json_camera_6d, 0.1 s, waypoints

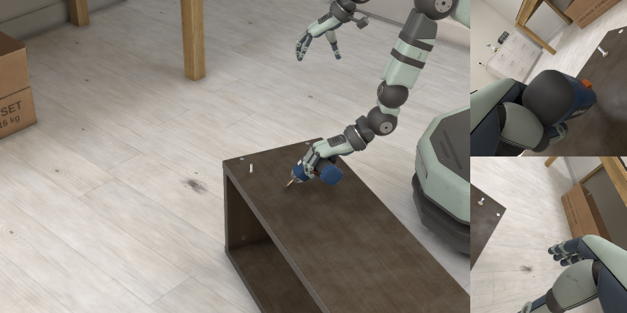R 218 -261 2037, 2 83 56, -100 2 0, 81, tips 13 -10 103, 18 89 104, 3 90 105, -11 90 102. L 191 38 1862, -30 82 49, 94 17 29, 12, tips 15 -28 103, 17 -54 105, 3 -51 105, -10 -48 102. Camera 1456, -1 -83 -56
{"right": {"position": [0.218, -0.261, 2.037], "rotation": [0.010, 0.558, -0.830, -1.000, 0.019, 0.000], "gripper": 0.081, "thumb": [0.013, -0.010, 0.103], "index": [0.018, 0.089, 0.104], "middle": [0.003, 0.090, 0.105], "ring": [-0.011, 0.090, 0.102]}, "left": {"position": [0.191, 0.038, 1.862], "rotation": [-0.153, -0.550, 0.821, 0.942, 0.169, 0.289], "gripper": 0.012, "thumb": [0.015, -0.028, 0.103], "index": [0.017, -0.054, 0.105], "middle": [0.003, -0.051, 0.105], "ring": [-0.010, -0.048, 0.102]}}

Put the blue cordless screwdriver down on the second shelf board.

{"right": {"position": [0.218, -0.261, 2.037], "rotation": [0.011, 0.557, -0.830, -1.000, 0.019, -0.001], "gripper": 0.081, "thumb": [0.013, -0.010, 0.103], "index": [0.018, 0.089, 0.104], "middle": [0.003, 0.090, 0.105], "ring": [-0.011, 0.090, 0.102]}, "left": {"position": [0.191, 0.043, 1.866], "rotation": [-0.155, -0.552, 0.819, 0.942, 0.166, 0.290], "gripper": 0.010, "thumb": [0.015, -0.030, 0.102], "index": [0.017, -0.052, 0.105], "middle": [0.003, -0.051, 0.105], "ring": [-0.010, -0.048, 0.102]}}
